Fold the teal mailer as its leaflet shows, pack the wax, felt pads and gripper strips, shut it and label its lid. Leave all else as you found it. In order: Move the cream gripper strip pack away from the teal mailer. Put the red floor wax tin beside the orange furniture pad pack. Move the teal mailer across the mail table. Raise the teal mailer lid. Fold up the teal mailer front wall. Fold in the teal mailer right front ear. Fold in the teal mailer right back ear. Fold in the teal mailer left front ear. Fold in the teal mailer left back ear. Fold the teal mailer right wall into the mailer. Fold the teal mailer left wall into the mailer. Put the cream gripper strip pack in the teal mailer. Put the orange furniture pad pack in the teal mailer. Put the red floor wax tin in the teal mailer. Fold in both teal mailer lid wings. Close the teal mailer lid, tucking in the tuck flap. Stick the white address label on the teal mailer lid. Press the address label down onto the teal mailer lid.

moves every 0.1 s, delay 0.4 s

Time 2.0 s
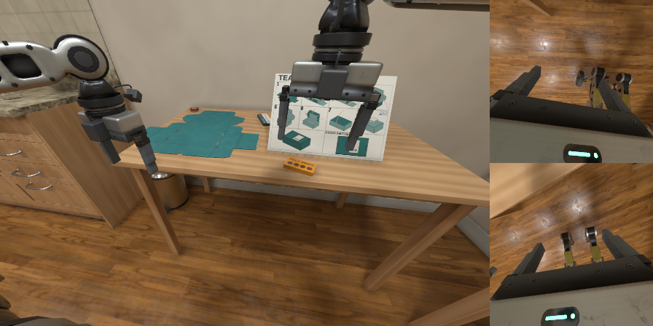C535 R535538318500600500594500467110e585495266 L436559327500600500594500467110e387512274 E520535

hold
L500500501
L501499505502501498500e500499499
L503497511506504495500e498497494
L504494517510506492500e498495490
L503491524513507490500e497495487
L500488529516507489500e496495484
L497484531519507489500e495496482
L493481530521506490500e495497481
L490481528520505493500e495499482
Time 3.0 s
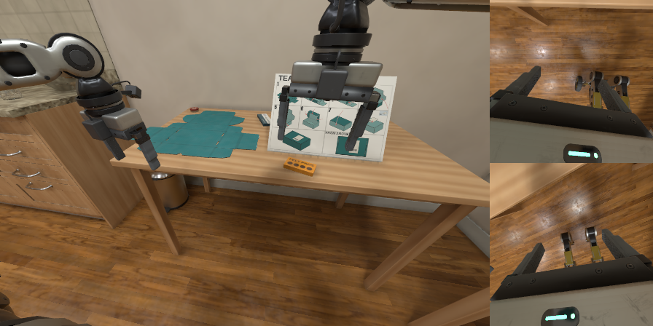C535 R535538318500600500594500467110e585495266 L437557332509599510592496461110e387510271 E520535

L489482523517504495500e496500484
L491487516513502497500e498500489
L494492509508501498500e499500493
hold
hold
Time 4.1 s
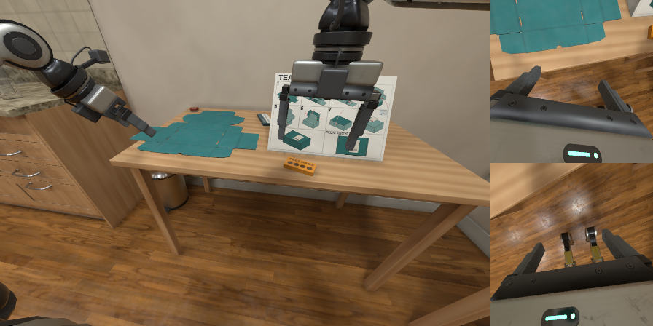C535 R535537318500600500594500467110e585495266 L432545351530582549585500447110e384509260 E520535

R499500500 L499500499 B499500545
L499500499500499500500 B499500556
R499500500 B498500564
L499500500 B498500570
R499500500 L499500500 B497500575
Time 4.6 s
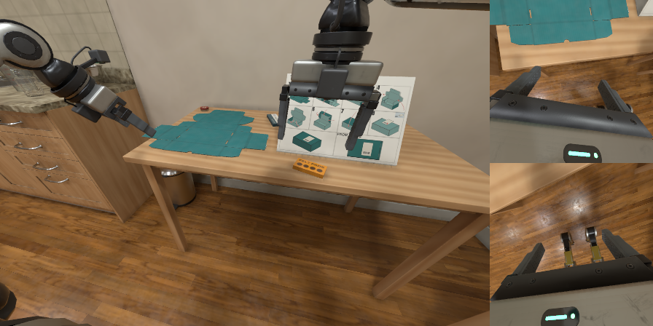C535 R535537318500600500594500467110e584495266 L432545351530582549585500447110e384509260 E520535

B497500577
B498500576
B498499574
B498499569
B498500561
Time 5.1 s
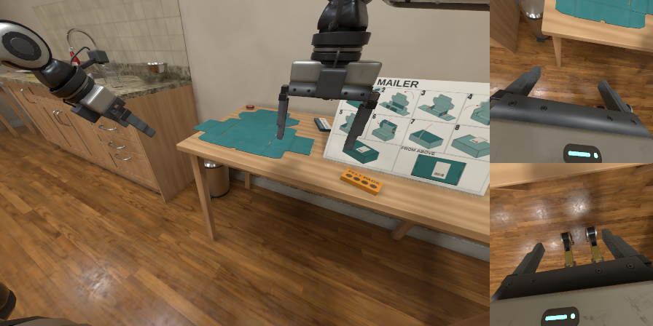C535 R535537318500600500594500467110e586495264 L431545351530582549585500448110e385509263 E520535

B499500552
R501500500 B499500542
L501500500 B499500530
B499500516
R501500500 L502500501 B502500505
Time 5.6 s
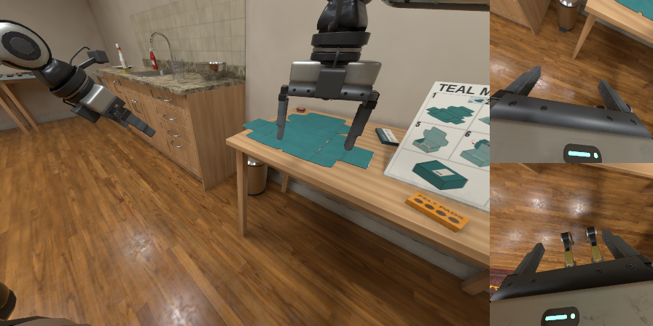C535 R535537318500600500594500467110e584495267 L431545351530582549585500448110e384509259 E520535

B508500499
B518500499
B529500499
B538500500
B546500500
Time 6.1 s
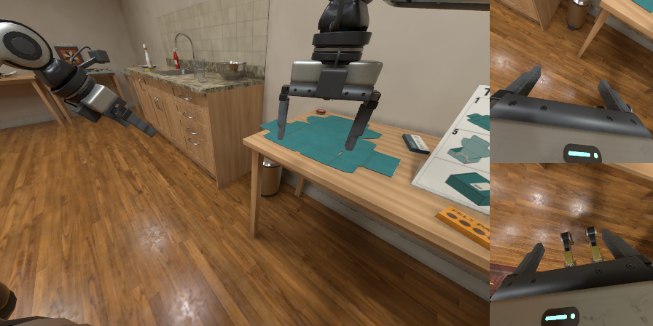C535 R535537318500600500594500467110e585495267 L432545351530582549585500448110e384509260 E520535

B554500499
B560500499
B564500499
B567500499
B568500499
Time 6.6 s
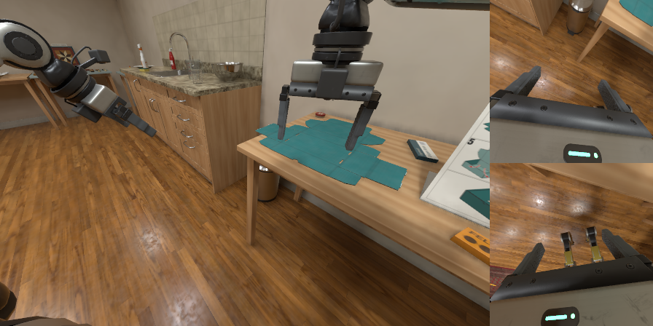C535 R535537318500600500594500467110e585495267 L432545351530582549585500448110e384509260 E520535

B568500499
B567500499
B564500499
B560500499
B554500499
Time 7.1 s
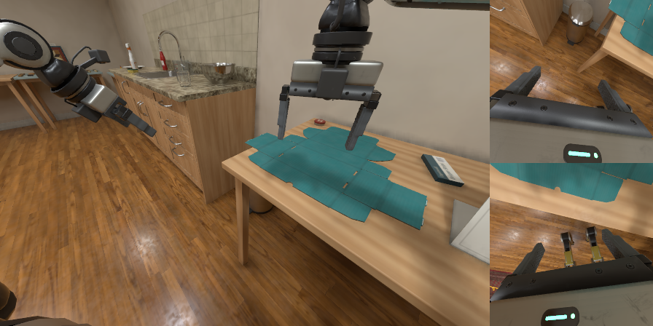C535 R535537318500600500594500467110e585495266 L432545351530582549585500448110e384509260 E520535

B547500499
B538500500
B529500500
B519500500
B509500499
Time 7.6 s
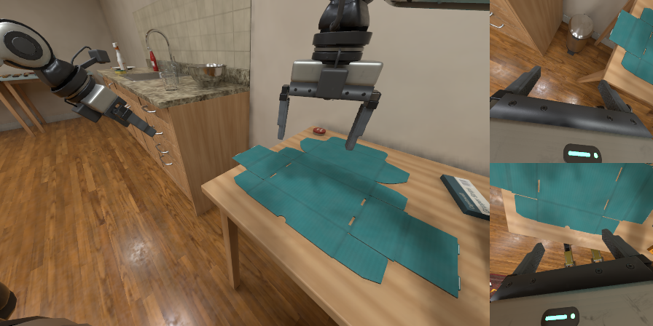C535 R535537318500600500594500467110e584495266 L432545351530582549585500448110e384509260 E520535

B502500497
B499500491
B499500483
B499500475
R501500500 L501500500500501500500 B499500467
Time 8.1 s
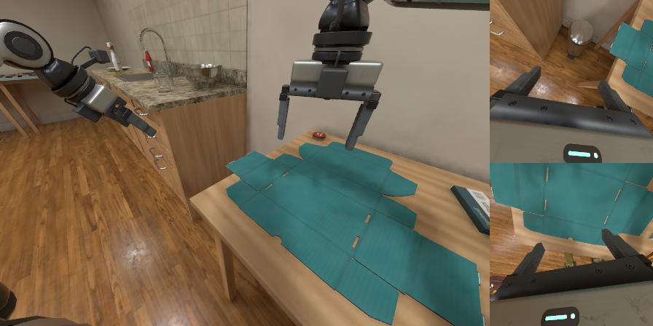C535 R535537318500600500594500467110e585495266 L432545351530582549585500448110e384509260 E520535

B499500459
R501500500 L501500501 B499500452
B499500446
B498500440
B498500434
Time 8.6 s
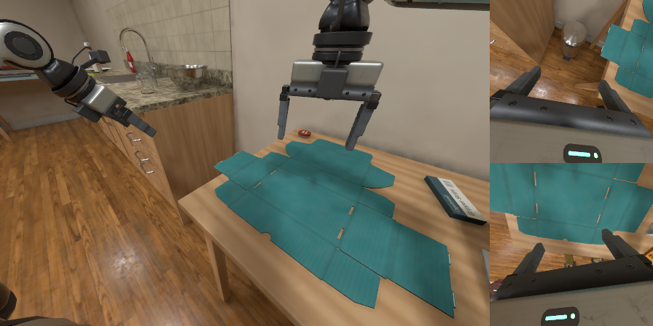C535 R535537318500600500594500467110e585495266 L432545351530582549585500447110e384509260 E520535

B497500429
R501500500 L501500500 B497500425
B497501422
B497501419
B497500417
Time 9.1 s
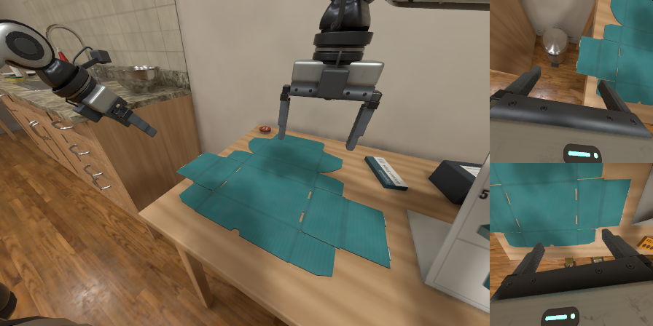C535 R536537318500600500594500467110e585495266 L432545351530582549585500447110e384509260 E520535

B497500416
B497500416
B497500417
B497500418
B497500420
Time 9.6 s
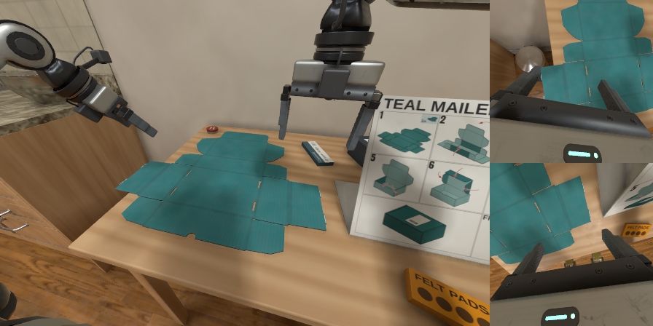C535 R536537318500600500594500467110e585495266 L432545351530582549585500447110e384509260 E520535

B498501423
B498501428
B498500432
B497500437
B498500442
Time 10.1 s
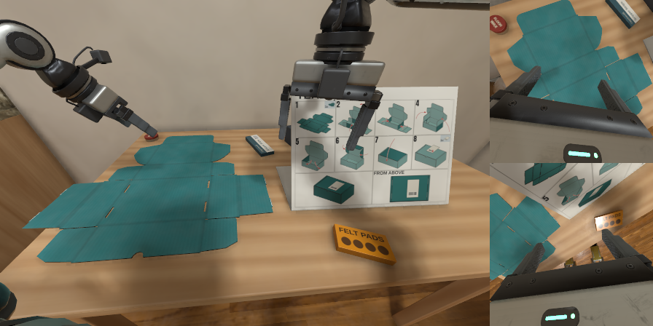C535 R536537318500600500594500467110e585495266 L432545351530582549585500447110e384509260 E520535

R499500500 L499500500 B498500449
B499500456
B499500463
R499500500 L499500500 B499500470
B499500478
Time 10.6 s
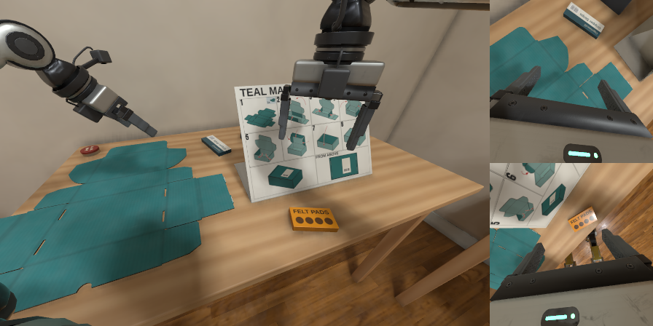C535 R536537318500600500594500467110e585495266 L432545351530582549585500447110e384509260 E520535

L499500499 B499500487
R499500500 L499500499
hold
hold
hold
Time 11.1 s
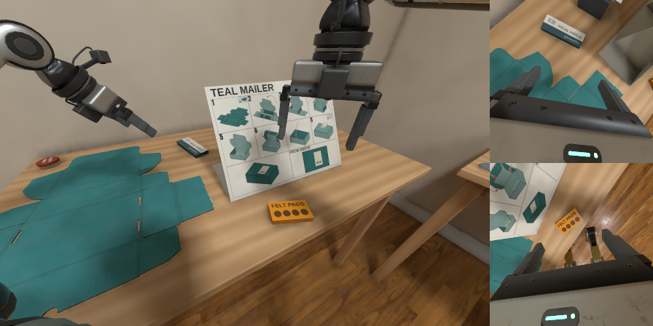C535 R535537318500600500594500467110e585495266 L432545351530582549585500447110e384509260 E520535

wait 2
L497501502499498499500
L492503505498495497500e497509503
L487507508497491496500e495518506
L483510511496488494500e495522508
L481514514494486493500e496527513
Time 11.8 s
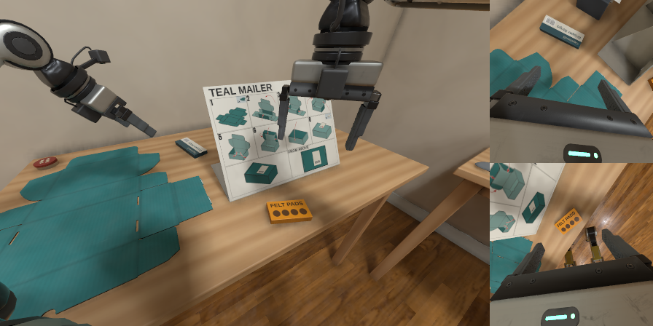C535 R535537318500600500594500467110e585495266 L431545351530582549586499448110e384509260 E520535

L481518517492483492500e497532517
L483523519491481491500e500534522
L488526521489480492500e504534526
L494528522487480493500
Re500500500 L501529523486479495500e515531537
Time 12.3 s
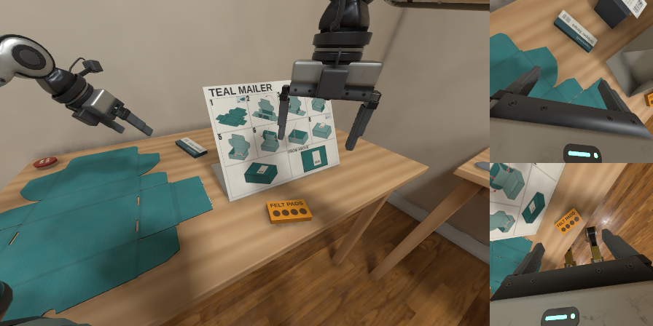C535 R535537318500600500594500467110e585495266 L422552358529583548594485470110e382522266 E520535

L508526524486479497500e521526541
L515519525487479499500e526518542
L520514523487480502500e531509543
L522507522489480506500e534503540
L523499520492481508500e536498538
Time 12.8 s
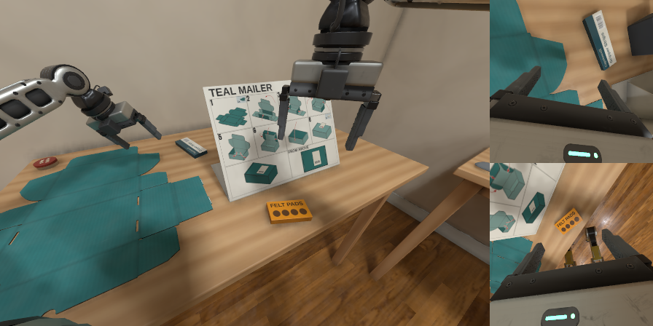C535 R535537318500600500594500467110e585495266 L420565368524589539595471508110e385537279 E520535

L522492517494482510500e535493531
L519486514496483511500e534488527
L517482511499484511500e530486521
L514481509500486510500e527487518
L511481506501489508500e523486513
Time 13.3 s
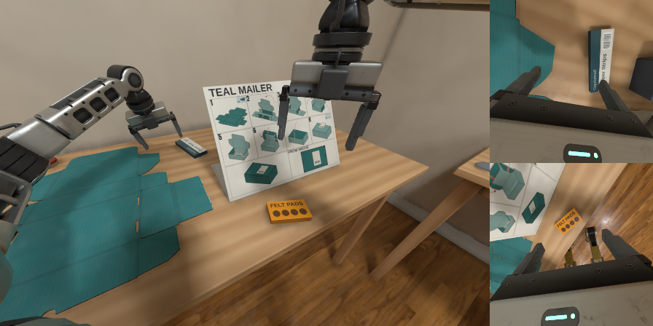C535 R535537318500600500594500467110e585495266 L432568381502597524585486550110e406540305 E520535

L508484504502492506500
L505489502502494504500
L502495501501497502500
hold
L500500500
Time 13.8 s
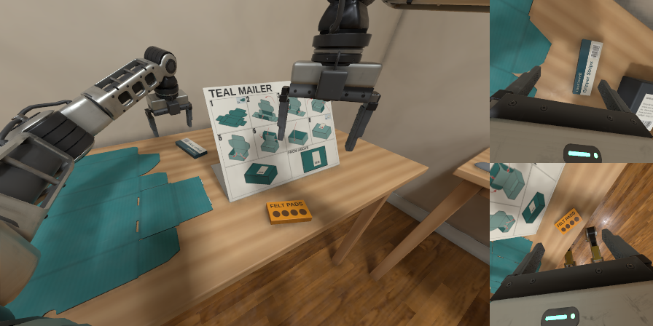C535 R535538318500600500594500467110e585495267 L439559385481596522572499569110e419533313 E520535

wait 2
R519503481501500500500 L513518510500500500483
R539505463502500499500 L525536519499500500476
R550506455 L524544520
R547506454502500499500e549507455 L513542517
R546506454502500499500e545509450 L501541514
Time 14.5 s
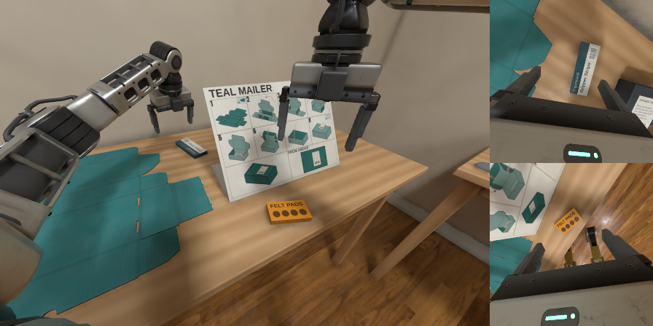C535 R536538317500600500594500467110e589495264 L440558386478595522570499571109e423534315 E520535

R548506454502500499500e541514448 L496536510
R548506454e538519447 L495524506
R547506454501500499500e533523444 L497512503501500500468
R547506454502500499500e527528442 L499503501
R545506457e520530445
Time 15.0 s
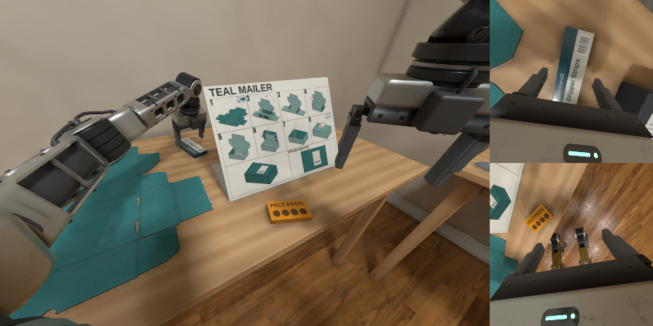C535 R561541294501600505594500467110e615499240 L447580395478595521570501571086e432541318 E520535

R528504473500500499500
R510501490
hold
hold
hold
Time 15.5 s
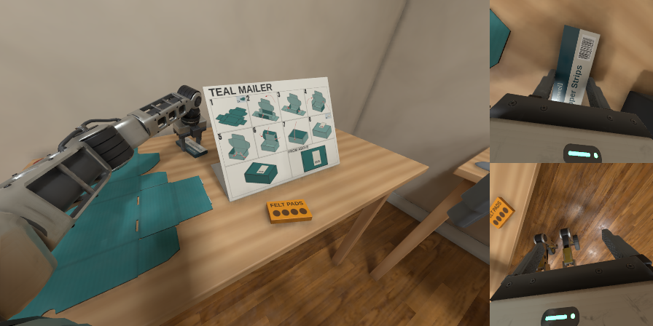C535 R585544271502600509594501467110e628512213 L446585396478595522570500571057e431542318 E520535

hold
L499484496
L497468491500501500500
L494462483500503500500e479486494
L491466474500505500500e468490488
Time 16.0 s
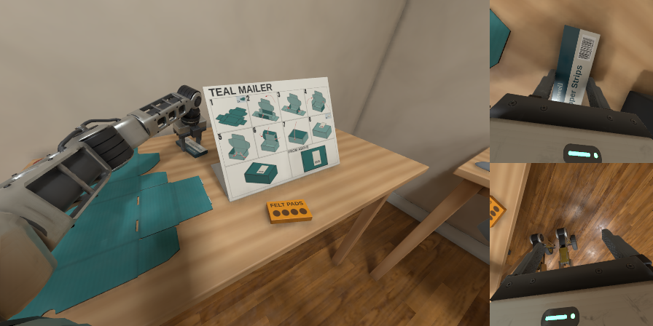C535 R586544270503600508594500467110e628512213 L446585396478595522570500571057e432542318 E520535

L487470461500509500500e457493482
L486473450499513500500
L490474444499517500500
L498475442499519500500
L507476443499520500500
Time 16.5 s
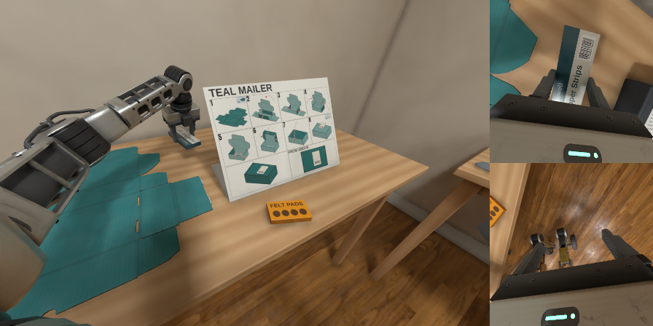C535 R586544270503600508594500467110e628512213 L442568385480595524576500565057e418537313 E520535

L515477445499521500500
L520477445499523500500
L522477444499525500500e487488485
L523479444499526499500e488486486
L524483446499527499500
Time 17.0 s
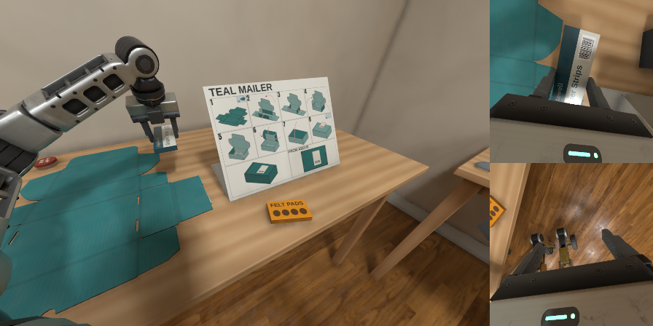C535 R586544270503600508594500467110e628512213 L443554355489595529594500535057e399535299 E520535

L525489451499526500500
L527494455499525500500
L536498460499526499500
L546500464499526499500e519488519
L557501468499526500500e531480528
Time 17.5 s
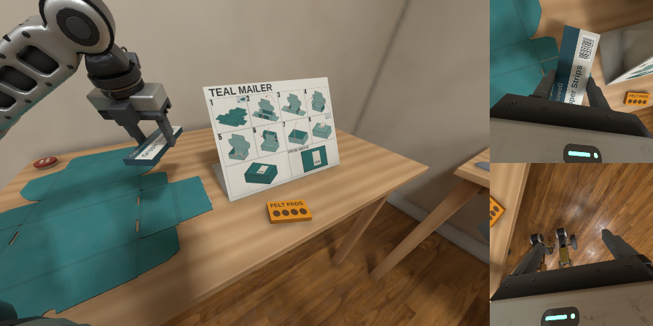C535 R586544270503600508594500467110e628512213 L455545327503595531599501489057e395531293 E520535

L565501472499525500500e544477534
L568502479499524499500e554482535
L568503487499521499500e559488532
L564504497500517499500
L560505506500514499500
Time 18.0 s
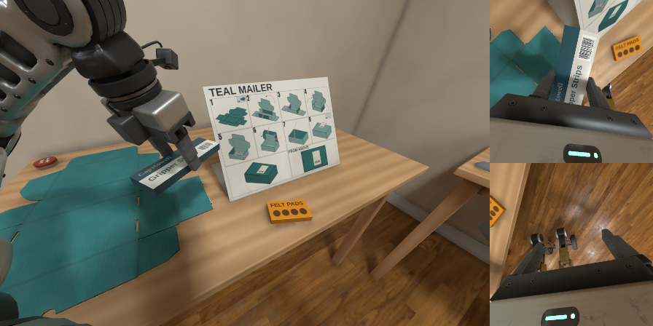C535 R586544270503600508594500467110e628512213 L481545309516595526584501446057e408523305 E520535

L557508513500511499500
L557512517500509499500
L558516519500507499500
L558520520500507499500
L558522521500506499500
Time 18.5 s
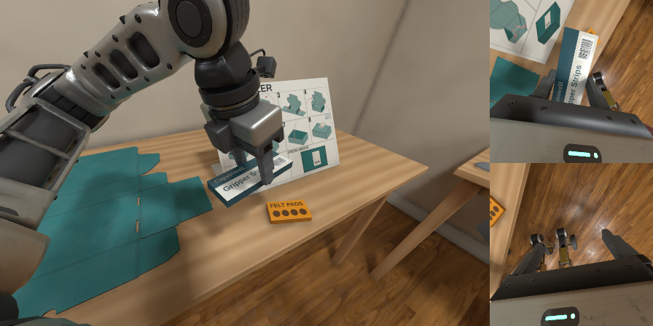C535 R586544270503600508594500467110e628512213 L510547308523595520565500424057e431520317 E520535

L557524521500506499500
L555526521501505499500
L552526521501504499500
L549526521500504499500
L545526521500504499500
